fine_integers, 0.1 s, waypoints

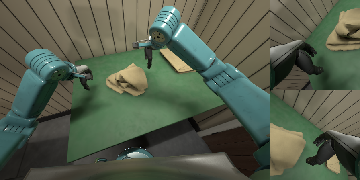R 572 -102 167, -1 -3 -100, 100 -2 -1, 60, tips 15 9 124, 21 84 125, 4 84 125. L 493 211 109, 0 1 -100, -100 -8 0, 55, tips 15 -12 124, 21 -82 125, 4 -82 125. Base. Head -4 54. Camera 176 -5 468, 58 -4 -81, -7 -100 0
57177,-10196,16680,22311,21926,-419,5982,1515,938,12426,2073,8419,12549,413,8420,12519,49283,21113,10903,-23078,21302,119,5494,1468,-1206,12390,2119,-8198,12516,413,-8202,12514,0,0,0,-673,9504

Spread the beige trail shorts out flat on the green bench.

57166,-10156,16683,22314,21773,-358,5986,1559,915,12487,2069,8441,12549,418,8399,12528,49281,21152,10891,-23055,21332,164,5485,1473,-1201,12390,2114,-8205,12513,419,-8225,12474,5333,-5246,1199,-672,9504
